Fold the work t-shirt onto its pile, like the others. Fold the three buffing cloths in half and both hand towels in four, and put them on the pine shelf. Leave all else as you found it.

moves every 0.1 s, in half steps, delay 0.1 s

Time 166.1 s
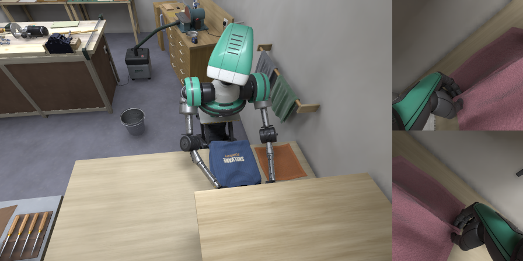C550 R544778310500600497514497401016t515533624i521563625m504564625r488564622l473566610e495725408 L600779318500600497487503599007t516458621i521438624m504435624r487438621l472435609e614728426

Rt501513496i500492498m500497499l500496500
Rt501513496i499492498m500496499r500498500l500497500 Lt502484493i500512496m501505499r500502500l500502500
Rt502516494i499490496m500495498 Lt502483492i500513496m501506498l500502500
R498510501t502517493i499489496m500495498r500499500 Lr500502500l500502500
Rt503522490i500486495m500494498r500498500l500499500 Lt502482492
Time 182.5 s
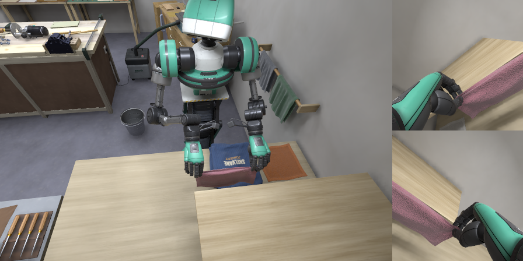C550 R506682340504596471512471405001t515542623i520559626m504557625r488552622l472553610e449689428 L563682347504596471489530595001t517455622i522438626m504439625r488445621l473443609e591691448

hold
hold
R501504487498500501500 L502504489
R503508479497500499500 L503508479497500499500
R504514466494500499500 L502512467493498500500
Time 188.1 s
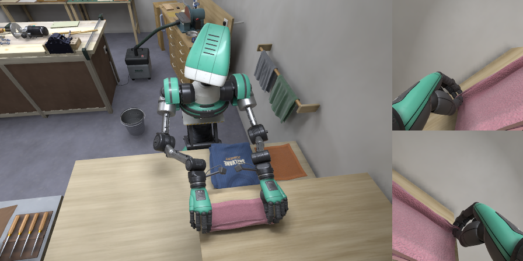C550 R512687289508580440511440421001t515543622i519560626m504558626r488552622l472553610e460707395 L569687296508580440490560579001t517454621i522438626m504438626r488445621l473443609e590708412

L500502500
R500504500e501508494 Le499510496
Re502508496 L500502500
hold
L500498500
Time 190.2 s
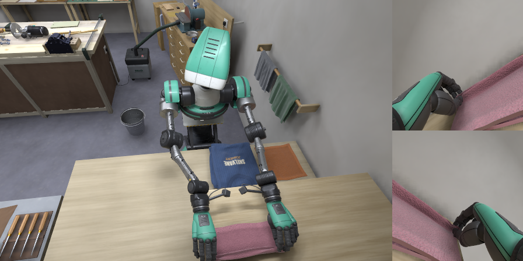C550 R516688265509572431510430429000t515543622i519560626m504558626r488552622l472553610e473692390 L572688273509571431491570571001t517453621i522437626m504438626r488445621l473443609e580693405

R502502489 L501500487
R501500497
Lt501481490
hold
hold
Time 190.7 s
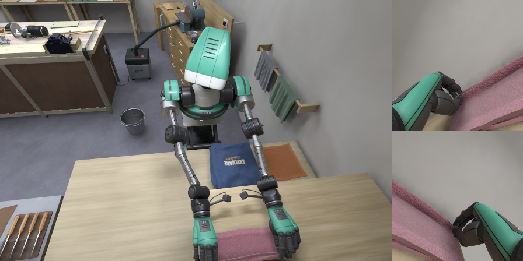C550 R516689262509570429509429431000t515543622i519560626m504558626r488552622l472553610e479685391 L572688269509569428491572569001t517453621i522437626m504438626r488445621l473443609e575685404

R500500500
L502498499t501483492i498517494
R500498500t503516493i501484494m500493497r500501500l500502500 Lt500487494i498515495m500508497
R500496500t501503499i501492497m500498498r500505500l500505500 L500496500t500488495m500507497
Rt500493502i501498499m500500499r500507500l500507500 L500496500t500493497i499512496r500499500l500499500
R502496499t499491502m500501499r500507500 L500496500t499504501i499507498m500504499r500496500l500496500
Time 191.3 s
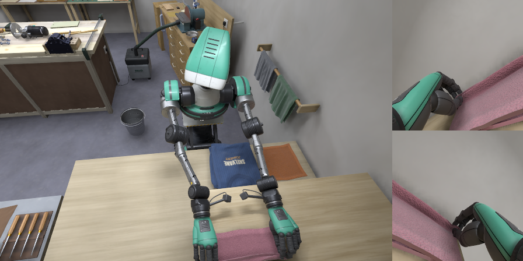C550 R516688262509570429509429430002t516543622i521561627m504558626r488553622l472555610e479684391 L572688269509569428491572569001t517454621i521437626m504438626r488445621l473443609e575684404

R502496499t499490502i500499499m500501500r500505500l500505500 L500496500t498511502i500503499m500502499r500494500l500494500
R500496500t499491501m500502500 L500496500t498513502i500501499m500500499r500494500l500494500
Rt500491501i500502499m500503500r500503500l500504500 L500496500503500501500t498512502m500498500l500496500
R500498500t500492501m500502500 Li500498500r500497500l500497500
R500498500t500491501i500504500m500503500r500503500l500503500 L498496501500498500500t500503500i500497500m500497500r500497500l500498500
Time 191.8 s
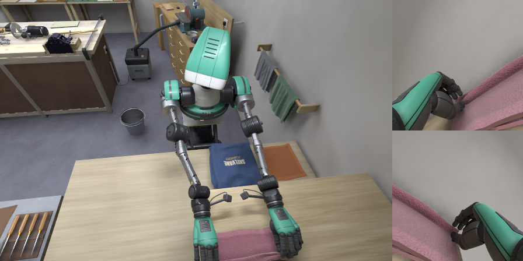C550 R516687262509570429509429431012t515533624i521560625m504561625r487561622l472563610e480682392 L573688269509570429491572569013t515467624i521439625m504439625r488439621l473436609e573680404

R500498500t500490501i500504501m500503500r500503500l500503500 L500498500t500501500i500497500m500497500r500497500l500497500
Rt499490500m500503500r500503500l500503500 Lt501502500i500497500m500497500
R500498500t499490500i500503500m500503500r500503500l500503500 L500496500t500503500i500497500m500497500r500497500l500497500
R500498500t500490500r500503500l500503500
R500498500t500490501i500504500m500503500r500504500l500504500 Lt500503500i500498500m500498500r500497500l500497500
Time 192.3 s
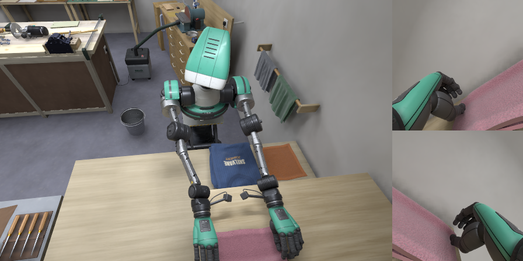C550 R516686262509570429509429431023t515527624i521565626m504565625r487566622l472567610e481680392 L572687269510570429491572569021t515471624i521435625m504435625r487435621l473433609e572679404

R500498500497500499500t500491501 L500498500t500503500i500497500m500498500l500497500
Rt500491501m500503500 Lt500503500m500497500r500498500l500497500e507502500
R499502498500500500500e509488503 Lr500498500
Rt500494501e517476508
hold
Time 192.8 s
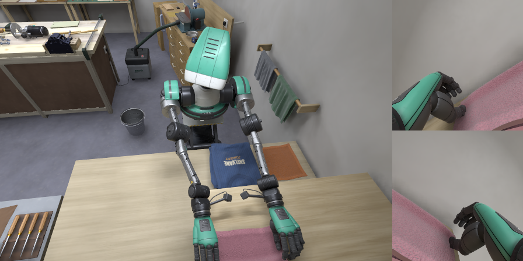C550 R516685261510569429509428431032t515522624i521569625m504569625r487569622l472571610e482679392 L572686269510570429491572569028t515475624i521431625m504431625r487431621l472428609e571678404

R500502500t500495501 L500498500
hold
Rt500496501
hold
Rt500497501
R500492500t500496501i500502500m500501500r500501500l500502500 L501490502t500502500i500499500m500499500r500499500l500499500e509506499
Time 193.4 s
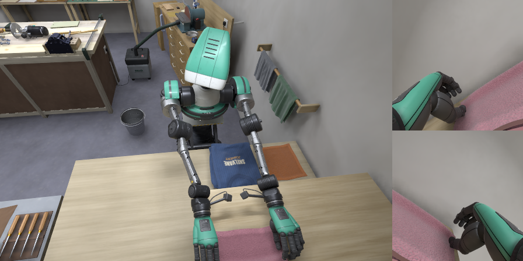C550 R516685262510569429509428431032t515522625i521569625m504570625r487569622l472571610e483677393 L572686269510570429491572569029t515475624i521431625m504431625r487430621l472428609e571678404

R499476503503500501500e488504496 L501470504e514504500
R499464513504500499500t500493500i500504500m500503500r500504500l501504500e466530489 L499460513503502501500t500504500i500496500m500497500r500497500l500496500e528518499
R496466527506500501500t500498499e450552485 L496462527507502500500e543538500
R494470535508500502500t500502499e453546490 L494468535508500502500e543538500
R494472538508500502500 L493472536508500502500
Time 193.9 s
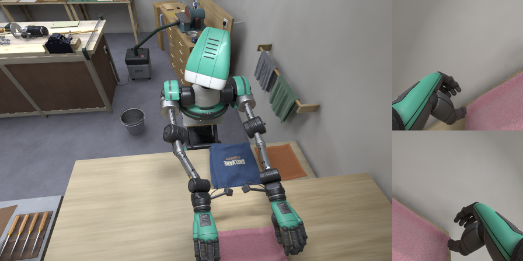C550 R516679265509572431509431428040t515517625i521573626m504572625r487573622l473575610e477683391 L572678273509572431491569572036t515479624i521427625m504428625r487427621l472425609e577683404

R493472548510500501500t500501500i500502500m500502500r500502500l500502500 L493474548510500501500t500502500i500498500m500498500r500498500l500498500
R488476570513500501500 L488476570513500501500
R485480586516500502500t500497500i500503500m500504500r500503500l500503500 L485482586516500502500t500504500i500497500m500496500r500496500l500497500
R484484592516500502500t500498500 L482486593517502503500
R481490591516500502500t500497500i500503500m500503500r500503500l500503500 L482492593517502503500t500504500i500497500m500496500r500496500l500497500e539524513
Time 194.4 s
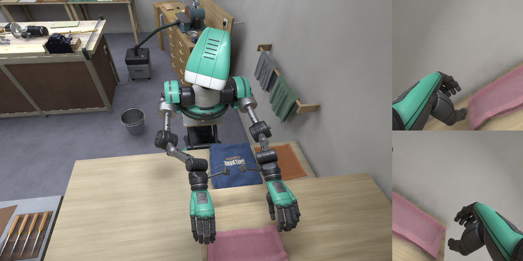C550 R513673283508579440510439421043t515518624i521575626m504576625r487576622l473578610e465694390 L569673291508579440489561579042t515482624i521425625m504424625r487424621l472422609e588694406

R481496591516500502500 L481498591516500502500r500498500e535518513
R483500590516500502500t500497500i500503500m500503500r500503500l500503499 L480502590514500500500t501503500i500497500m500497500r500497500l500497500
R480502590516500502500e464518507 L478502591514500500500
R478504591516500502500t500496500i500503500m500503500r500503500l500504500 L478504591516500502500t500503500i500497500m500497500r500497500l500497500
R478506591513498501500 L477506589514500503500
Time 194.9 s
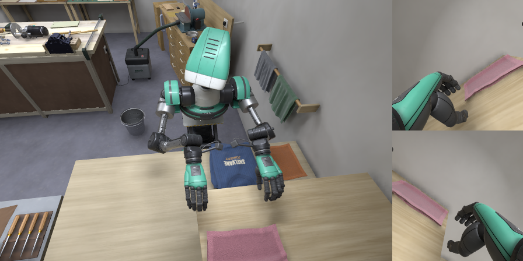C550 R507673309506586450511449415050t515515624i521579626m504580625r487580622l473582609e454703392 L563673316507586450489551585050t515486624i521421625m504420625r487420621l472418609e596701410

R481506580513498501500i500503500m500502500r500503500 L482508579513500501500t500502500i499497500r500498500l500498500
R485506560510500501500 L486508562510500501500
R491504537507502500500t500499500 L489506538507500500500i500499500
R497504514
R500500500503500501500 L500500500503500501500
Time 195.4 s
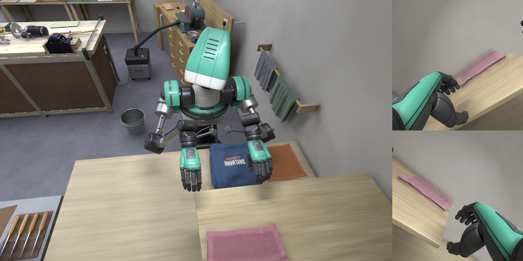C550 R503675325506590456511456411055t515512625i521582626m504582625r487583622l473585609e448707394 L559674333506590456489544589055t515488624i521418625m504418625r487418621l472415609e598705411

L501500497
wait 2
L498498501
L498498501
L498498501
R498498501
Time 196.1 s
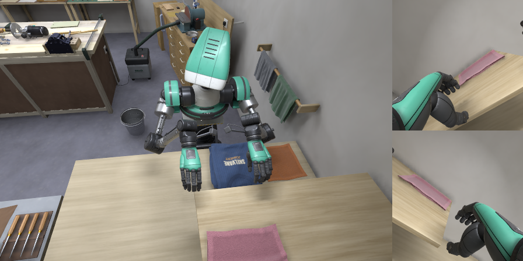C550 R503675325506590457512457411056t515511625i521582626m504582625r487583622l473585609e449707394 L559675333506590457488543589055t515488624i521418625m504418625r487418621l472415609e598705411

hold
hold
R491506515503498501500 L489504517503498501500
R479512533506496501500 L478512536506496501500
R465522549508496502500 L464522555508496502500e494510502
R457532559511494502500 L456532567511494502500
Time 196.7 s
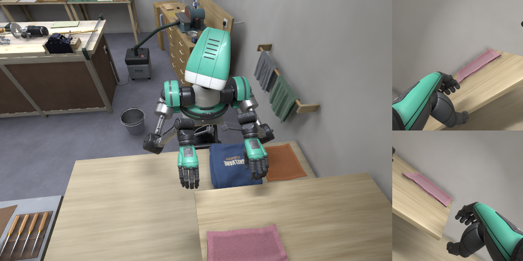C550 R499677330506591459513459410056t515511625i521582626m504582625r487583622l473585609e446708395 L555676338506591459486541590055t515488624i521418625m504418625r487418621l472415609e597706411

R456544553513492501500 L452546565513492501500
R457556540516492502500 L452558558516492502500
R462568525517490503500 L456568546517492503500e508502502
R466576517515490505500 L459576536515490505500e538474504
R470582513513490506500 L468584531514490503500e537474505
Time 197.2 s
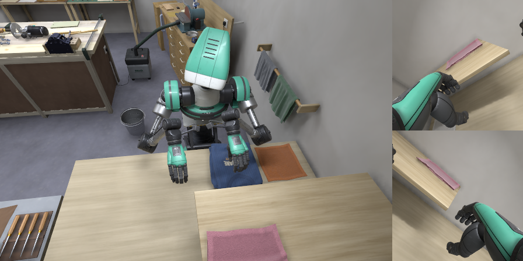C550 R488692341507596471521471407056t515511625i521582626m504582625r487583622l473585609e436719403 L543691354506595471479530593055t515488624i521418625m504418625r487418621l472415609e595709411

R472584511512490504500 L470586527514490503500e520490506
R473588510514490503500 L470588524515490505500e505506504
R476588506514492503500 L471586521514492503500e498518504
R478588503512492504500 L471588521514492503500e492526505
R479586502512490504500 L474588522513490506500e488530508
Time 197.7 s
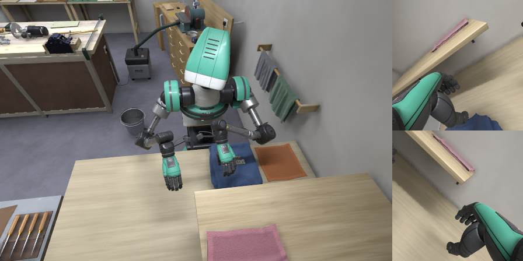C550 R480716344505598483530483406056t515511625i521582626m504582625r487583622l473585609e427730416 L534715361506598483470518594055t515488624i521418625m504418625r487418621l472415609e599708413

R482588502512490504500 L475588521513490506500e487536509
R484588501513490506500 L477588520512490504500e483540511
R488570500511490505500 L482572517509492503500e486534512
R492550498507494503500 L488550510508494504500e491522508
R497526499 L494526506e493512504
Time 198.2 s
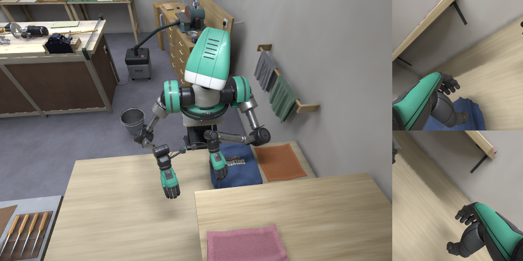C550 R476737345502600494540494408056t515511625i521582626m504582625r487583622l473585609e423735426 L528737367502600494461507592055t515488624i521418625m504418625r487418621l472415609e596718415

R498508501
R501498502500500500500 L501498502500500500500
hold
L500500500 B499500501
B491503511
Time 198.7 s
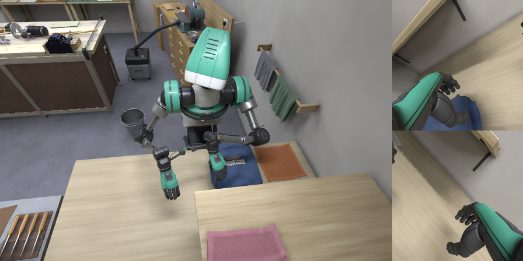C550 R476740345502600495540495408056t515511625i521582626m504582625r487583622l473585609e423736428 L528739367502600495460505592055t515488624i521418625m504418625r487418621l472415609e595719416

B478509529
R503494508 B467513544
B462514550
B464513546
B475509532
